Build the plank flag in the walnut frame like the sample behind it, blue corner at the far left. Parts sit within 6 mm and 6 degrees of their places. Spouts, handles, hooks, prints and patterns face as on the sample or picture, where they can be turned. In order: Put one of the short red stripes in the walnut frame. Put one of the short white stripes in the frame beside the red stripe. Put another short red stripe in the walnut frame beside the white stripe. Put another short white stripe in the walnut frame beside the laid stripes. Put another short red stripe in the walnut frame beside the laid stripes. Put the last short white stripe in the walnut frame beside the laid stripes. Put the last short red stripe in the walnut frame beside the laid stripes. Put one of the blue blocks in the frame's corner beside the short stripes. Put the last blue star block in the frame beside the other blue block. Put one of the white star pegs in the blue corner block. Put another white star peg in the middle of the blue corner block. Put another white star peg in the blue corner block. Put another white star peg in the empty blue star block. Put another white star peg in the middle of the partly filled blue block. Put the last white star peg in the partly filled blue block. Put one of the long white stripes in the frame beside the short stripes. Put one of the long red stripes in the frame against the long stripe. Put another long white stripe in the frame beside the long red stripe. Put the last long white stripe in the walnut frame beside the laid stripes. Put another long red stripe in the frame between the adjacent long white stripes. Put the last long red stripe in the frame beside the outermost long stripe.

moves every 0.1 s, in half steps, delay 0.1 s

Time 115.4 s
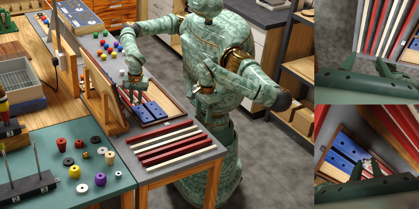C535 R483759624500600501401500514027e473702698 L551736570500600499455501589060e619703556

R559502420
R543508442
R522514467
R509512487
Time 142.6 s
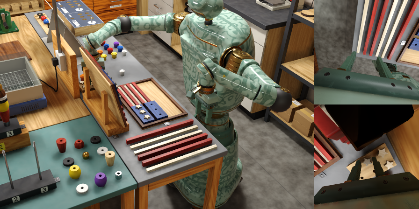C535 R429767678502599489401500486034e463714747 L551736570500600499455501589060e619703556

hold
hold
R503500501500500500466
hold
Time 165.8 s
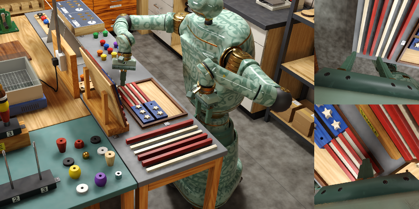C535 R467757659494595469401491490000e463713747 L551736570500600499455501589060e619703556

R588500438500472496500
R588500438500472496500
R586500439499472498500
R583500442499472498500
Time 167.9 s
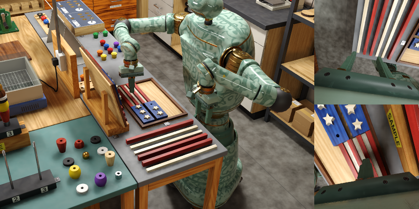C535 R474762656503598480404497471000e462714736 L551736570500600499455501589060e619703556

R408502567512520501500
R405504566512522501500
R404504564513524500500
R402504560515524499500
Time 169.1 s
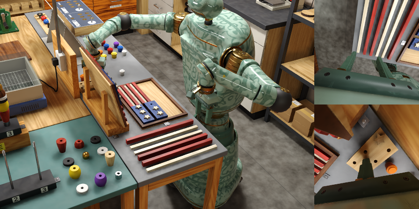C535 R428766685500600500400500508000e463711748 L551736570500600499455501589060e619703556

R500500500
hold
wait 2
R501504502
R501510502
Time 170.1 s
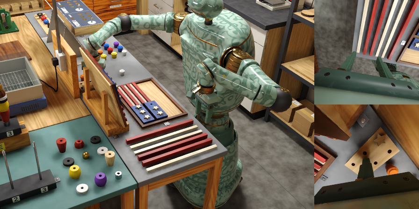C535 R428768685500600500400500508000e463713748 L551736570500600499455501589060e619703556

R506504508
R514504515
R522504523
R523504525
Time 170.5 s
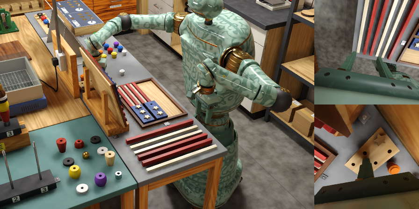C535 R430768686499600500400499508000e463712750 L551736570500600499455501589060e619703556

R522504523
R518504520
R511496513
R503488505500500500535
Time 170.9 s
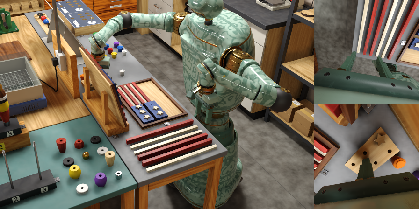C535 R434768691499600500400499508000e464712756 L551736570500600499455501589060e619703556

R495478494
R484474481496500500500
R463480460491500500500
R449488445487500502500
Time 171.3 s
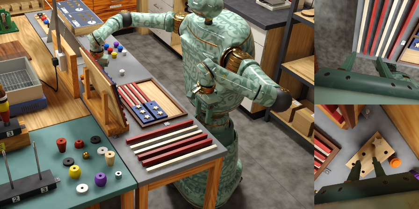C535 R431764688499600498400500508035e464711755 L551736570500600499455501589060e619703556

R456496450487500502500
R471498467492500502500
R483498484495500503500
R491498491
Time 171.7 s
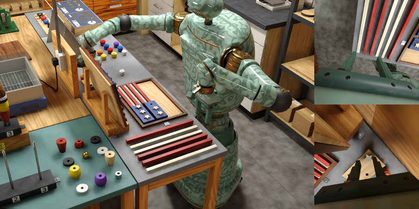C535 R423763679499600491400500508035e462712745 L551736570500600499455501589060e619703556

hold
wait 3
R500500500
hold
hold
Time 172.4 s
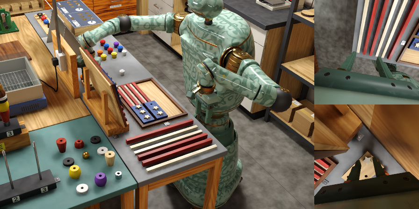C535 R422763678498599490400499508035e462712744 L551736570500600499455501589060e619703556

hold
R501500502499504498500
R500504500499508498500
R498508501500512500500
R501510502500512500500
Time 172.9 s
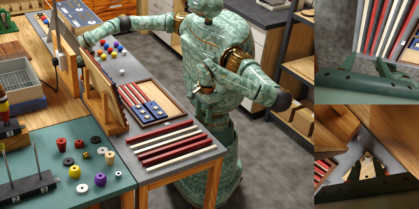C535 R422764678499599490401500512035e462712744 L551736570500600499455501589060e619703556

R501514502500508500500
R501518502
R500514500
hold
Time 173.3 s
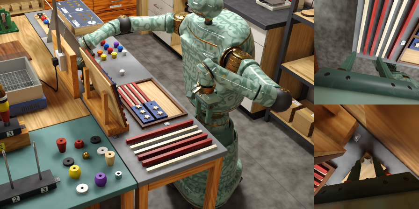C535 R422767678498599490401500517035e462714744 L551736570500600499455501589060e619703556

hold
R501500502500500500465
hold
hold
R500498500
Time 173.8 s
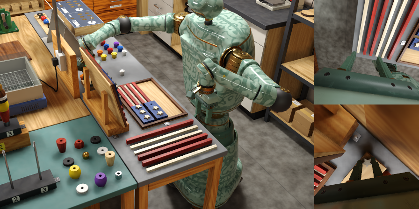C535 R422768678498599490401500517027e462714744 L551736570500600499455501589060e619703556

hold
R502494499
R503488501
R501480502
R501476502
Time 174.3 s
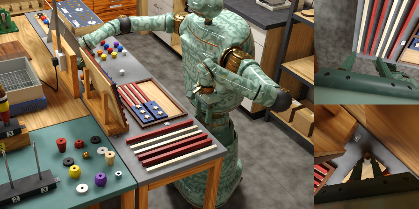C535 R422766678498599490401500517027e462714744 L551736570500600499455501589060e619703556

R503468501
R513462500
R545470501
R575480499
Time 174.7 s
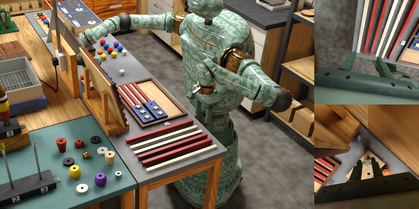C535 R424760678498599490401500517027e462710745 L551736570500600499455501589060e619703556

R593492491
R600498477
R597500462
R595500452
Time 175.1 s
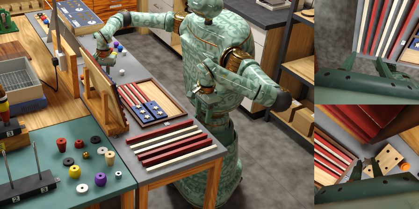C535 R443758675497599490401499517027e463708751 L551736571500600499455501589060e619703556

R592500447
R589500444
R587500441
R586500439
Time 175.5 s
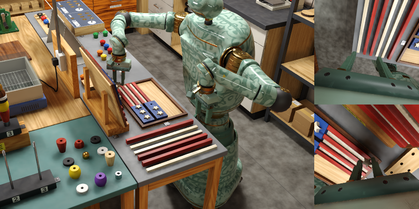C535 R463758664498599490401500517027e462706743 L551736570500600499455501589060e619703556

R584498440500498500500
R582498440
R582500440
R581500439
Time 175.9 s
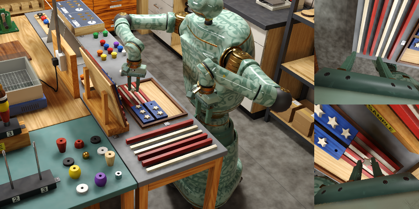C535 R481759651498600491401499516027e463703728 L551736570500600499455501589060e619703556

R581500439
R579502442
R558508459499500498500
R532514478
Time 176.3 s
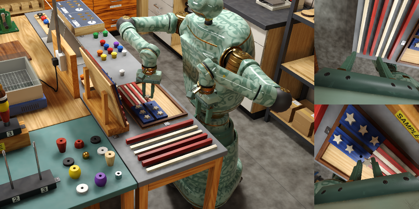C535 R497759638498600491401499516027e467701710 L551736570500600499455501589060e619703556

R514514491
R505508497
hold
hold
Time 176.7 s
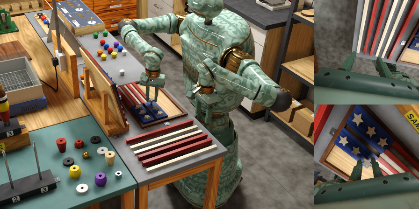C535 R500762636498600490401500516027e469702706 L551736570500600499455501589060e619703556

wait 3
R503500501
R501502502499498503500
R501504502
R501506502
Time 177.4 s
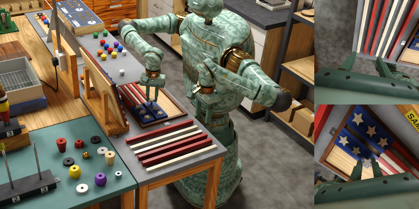C535 R500762636498599490401499516027e469702706 L551736570500600499455501589060e619703556

R501506502
R500506500
R500508500
R501512502
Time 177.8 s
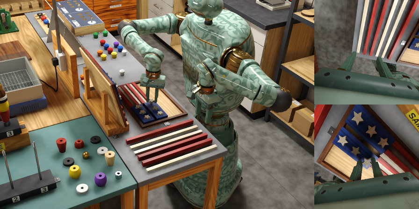C535 R500763636497599490401499515027e469703706 L551736570500600499455501589060e619703556

R501516502
R501516502
R501514502
R501512502e499518503
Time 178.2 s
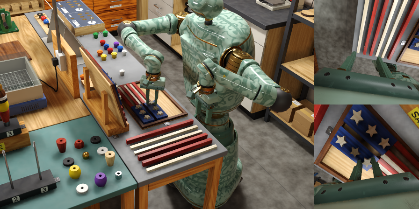C535 R500766636497599490401499515027e469705706 L551736570500600499455501589060e619703556

Re499514503
R501506502500500500500
R501502502
R501500502
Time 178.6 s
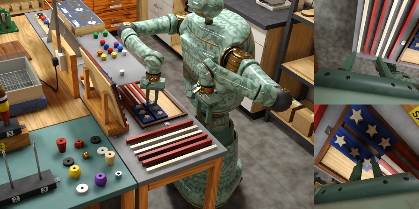C535 R500766636497599489401499515027e469706706 L551736570500600499455501589060e619703556

R501498502
hold
hold
hold
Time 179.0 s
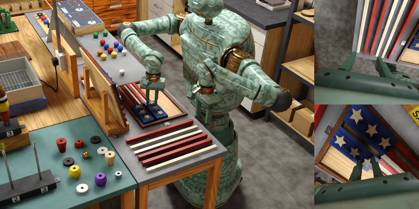C535 R500766636497599489401499515027e469706706 L551736570500600499455501589060e619703556

R501498502500500500510 L497518488500500500467
R501498502500500500507 L492540475
R500494500 L487564460
R500490500 L483580451498498501500
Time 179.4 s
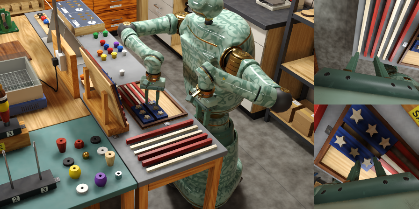C535 R500766636497599489401499515034e469706706 L550740568500600499455501589028e619704556

R500484500 L485588454
R500480504500500500526 L489584463
R494474520500504500500 L494568478
R488470539502510499500 L499548494
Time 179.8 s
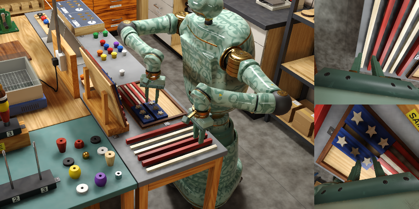C535 R500763637497599489401499515035e469704706 L547757558501600499454501589027e619707556

R476470569502520499500 L501526502
R467474593504526498500 L501512502
R463476604503528496500 L501504502
R464476606503528496500 L500502500
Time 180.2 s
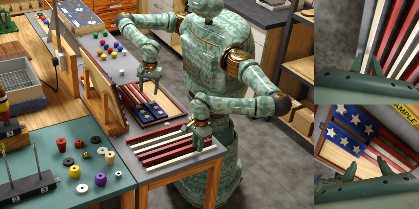C535 R495757650497600491404499528060e465697719 L547765558500600499454501589027e620708556

R464474606505528497500e496480611
R464474606505528497500
R464476606504528498500
R464476606504528498500
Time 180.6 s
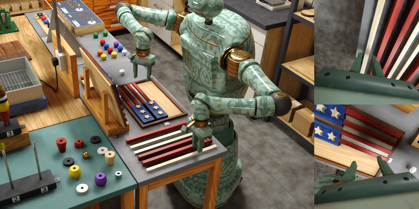C535 R487752672497600493412501547060e463693743 L547765557500600499454501589027e620708556

R465474608505528497500 L501498502
R464474606505528497500
R464474606505530497500
R463474607505530497500
